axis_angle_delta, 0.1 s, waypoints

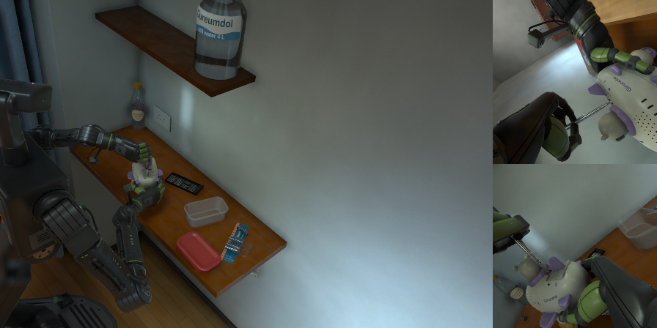R 463 20 81, 44 88 -20, 89 -45 -1, 73, tips 15 3 125, 20 93 125, 3 90 125, -12 85 121, -28 104 102. L 483 22 227, 98 -8 -21, 10 99 10, 0, tips 17 -40 105, 19 -56 107, 7 -45 62, -11 -43 56, -22 -42 51. Base. Camera -292 -1062 1271, 61 49 -62, 71 -70 14

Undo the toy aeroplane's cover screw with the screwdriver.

right position: 0.0 0.0 0.0; rotation: -0.44 -0.87 0.24 0.2; gripper: 5.9; thumb: 0.2 5.4 -1.3; index: -0.1 -3.7 -0.4; middle: 0.1 -1.9 -0.3; ring: 0.0 0.0 0.0; little: 0.0 0.1 -0.1
left position: 0.1 0.7 -0.4; rotation: 0.00 0.00 1.00 19.7; gripper: 0.0; thumb: 0.5 -2.5 -1.8; index: 0.8 2.8 -2.8; middle: 0.0 -0.1 -0.1; ring: 0.0 0.0 0.0; little: 0.0 0.0 0.0
base: 0.0 0.0 0.0
